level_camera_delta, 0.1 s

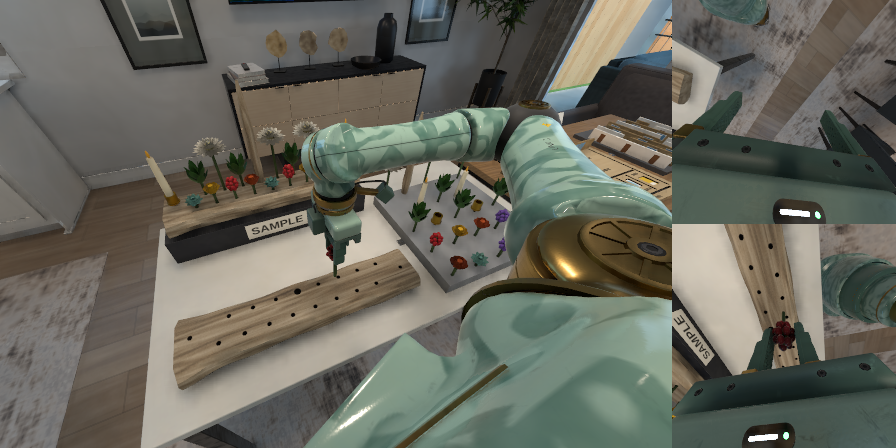R -2 395 328, 0 100 0, 39 0 -92, 28. L -501 297 -167, 0 100 0, -73 0 -68, 110. Base. Head -43 44. Camera 606, 0 70 72, 100 0 0

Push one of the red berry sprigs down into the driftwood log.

R500517501500500500496 E500500
